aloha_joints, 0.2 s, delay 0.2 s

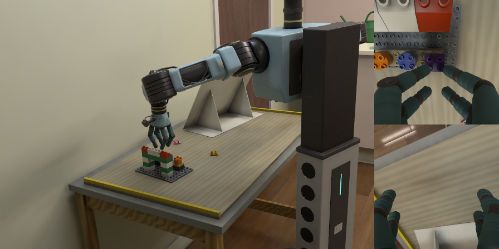R joints 71 84 -84 131 80 -82 -42, 350 -301 933, 0 0 -100, 0 100 0, 112, tips 19 -66 131, 19 66 131, -19 66 131, -19 -66 131. L joints 56 72 -76 107 -106 75 49, 420 341 856, 0 0 -100, 97 23 0, 17, tips 18 17 131, 19 -16 131, -19 -15 131, -19 15 131. Torso joints 729. Base. Camera -912 1168 1465, 77 -55 -32, -60 -80 -7
[0.980, 1.262, -1.330, 1.873, -1.843, 1.314, 0.855, 0.15, 0.018, 0.017, 0.131, 0.019, -0.016, 0.131, -0.019, -0.015, 0.131, -0.019, 0.015, 0.131, 1.240, 1.460, -1.460, 2.286, 1.399, -1.432, -0.734, 1.00, 0.019, -0.066, 0.131, 0.019, 0.066, 0.131, -0.019, 0.066, 0.131, -0.019, -0.066, 0.131, 0.729, 0.000, 0.000, 0.000]

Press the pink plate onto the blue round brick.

[1.050, 1.005, -1.327, 1.733, -1.877, 1.419, 0.729, 0.14, 0.018, 0.016, 0.131, 0.019, -0.016, 0.131, -0.019, -0.015, 0.131, -0.019, 0.016, 0.131, 1.239, 1.459, -1.461, 2.285, 1.398, -1.431, -0.735, 1.00, 0.019, -0.066, 0.131, 0.019, 0.066, 0.131, -0.019, 0.066, 0.131, -0.019, -0.066, 0.131, 0.729, 0.000, 0.000, 0.000]
